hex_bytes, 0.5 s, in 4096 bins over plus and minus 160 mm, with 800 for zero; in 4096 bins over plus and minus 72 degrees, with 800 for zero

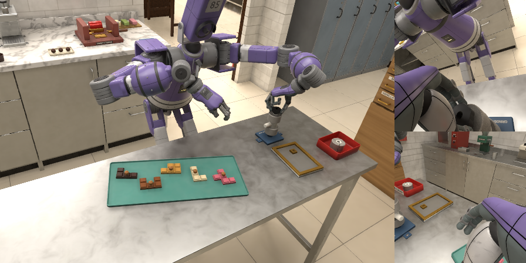R 127 630 1015, 31 88 35, 76 0 -65, 70, tips 15 4 124, 24 89 126, 7 89 125, -10 40 66. L 397 679 1147, -1 100 0, 87 0 -50, 29, tips 15 -24 124, 23 -68 125, 7 -69 125, -10 -43 56. Base. Camera 833, 4 58 81, 100 -8 0

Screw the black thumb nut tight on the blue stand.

80080080080080080045B8008008008008008008008008008008008008047F97FF80A7F180FA9E7F593184F80F757829804750833800800800800800800
